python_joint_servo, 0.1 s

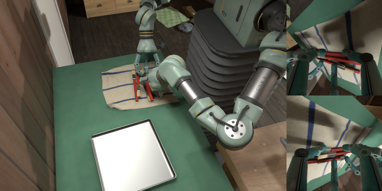R joints 54 35 -68 118 -137 83 150, 428 -19 33, 9 54 -84, 14 83 54, 48, tips 0 -32 146, 28 16 146, -27 16 146. L joints 55 42 -70 122 -135 79 155, 426 61 33, 14 -52 -84, -21 82 -54, 48, tips 0 32 147, 28 -16 147, -27 -16 147. Torso joints 374. Base. Camera 613 714 753, -14 -63 -76, -98 22 0
right.servo_j([0.948, 0.607, -1.182, 2.061, -2.383, 1.454, 2.612])
right.gripper.move(0.048)
right.move_thumb(0.000, -0.032, 0.146)
right.move_index(0.028, 0.016, 0.146)
right.move_middle(-0.027, 0.016, 0.146)
left.servo_j([0.958, 0.735, -1.213, 2.131, -2.364, 1.375, 2.711])
left.gripper.move(0.048)
left.move_thumb(0.000, 0.032, 0.147)
left.move_index(0.028, -0.016, 0.147)
left.move_middle(-0.027, -0.016, 0.147)
torso.move(0.374)
base.move(0.000, 0.000, 0.000)

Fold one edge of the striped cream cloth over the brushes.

right.servo_j([0.958, 0.596, -1.178, 2.017, -2.363, 1.447, 2.582])
right.gripper.move(0.049)
right.move_thumb(0.000, -0.032, 0.147)
right.move_index(0.028, 0.016, 0.147)
right.move_middle(-0.028, 0.016, 0.146)
left.servo_j([0.969, 0.725, -1.207, 2.086, -2.337, 1.370, 2.676])
left.move_thumb(0.000, 0.033, 0.147)
left.move_index(0.028, -0.017, 0.147)
left.move_middle(-0.028, -0.016, 0.147)
